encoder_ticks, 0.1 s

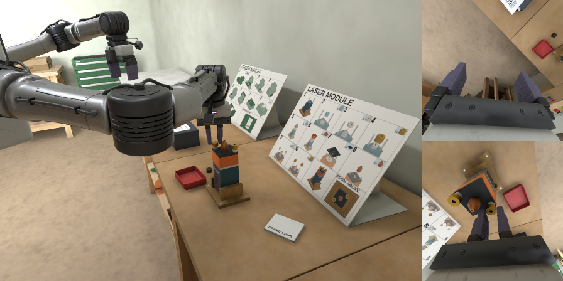R joints 64 81 -65 106 86 -90 -19, 435 -492 179, 0 0 -100, -69 72 0, 19. L joints 103 6 -85 94 103 -95 89, 441 -80 330, 0 0 -100, 0 -100 0, 94. Torso joints 362. Base. Camera -128 -963 495, 69 60 -40, 63 -77 -6
2774,2964,1308,3255,3022,1020,1828,19,3217,2116,1081,3117,3222,963,3062,94,362,0,0,2048

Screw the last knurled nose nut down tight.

2774,2964,1308,3255,3022,1020,1828,31,3217,2116,1081,3117,3222,963,3062,94,362,0,0,2048
